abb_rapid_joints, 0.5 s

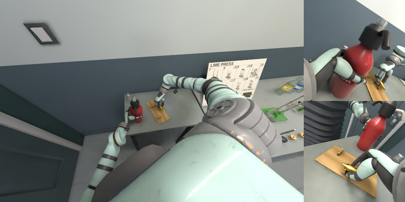R joints 31 59 -49 68 140 -89 -54, 362 -352 32, -35 4 -94, 14 99 -1, 13, tips 12 20 105, 13 53 105, 5 37 62. L joints 13 -2 -45 80 -155 13 -125, 385 -178 97, -1 -96 -27, -100 1 0, 73, tips 11 -2 106, 19 -88 102, 6 -87 106. Torso joints 326. Base. Head -36 52. Camera 77 -46 667, 46 -36 -81, -59 -81 3
T_ROB_R: MoveAbsJ [30.9,59.2,-49.4,68.2,139.9,-88.5,-54.0], vmax, fine, tool0;
T_ROB_R: g_MoveTo 12.5;
T_ROB_R: Set_thumb [12.4,19.7,104.7];
T_ROB_R: Set_index [13.3,52.7,105.5];
T_ROB_R: Set_middle [5.1,36.9,62.0];
T_ROB_L: MoveAbsJ [13.2,-1.7,-45.0,79.9,-155.3,12.9,-125.4], vmax, fine, tool0;
T_ROB_L: g_MoveTo 72.7;
T_ROB_L: Set_thumb [11.5,-2.1,105.9];
T_ROB_L: Set_index [18.8,-88.0,102.0];
T_ROB_L: Set_middle [5.8,-86.8,106.2];
Set_torso [326.3];
Set_base [0.0,0.0,0.0];
Set_head [-36.1,51.6];

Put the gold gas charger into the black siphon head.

T_ROB_R: MoveAbsJ [30.9,59.0,-49.4,67.9,139.8,-88.5,-54.1], vmax, fine, tool0;
T_ROB_R: g_MoveTo 14.5;
T_ROB_R: Set_thumb [12.5,21.9,104.7];
T_ROB_R: Set_index [12.5,56.9,105.5];
T_ROB_R: Set_middle [5.1,36.9,62.4];
T_ROB_L: MoveAbsJ [13.4,-1.6,-45.2,79.4,-155.1,12.5,-125.4], vmax, fine, tool0;
T_ROB_L: g_MoveTo 57.5;
T_ROB_L: Set_thumb [8.7,-37.5,102.9];
T_ROB_L: Set_index [18.2,-70.2,105.0];
T_ROB_L: Set_middle [4.5,-67.5,105.5];
Set_base [0.1,0.1,0.0];
Set_head [-36.0,51.6];
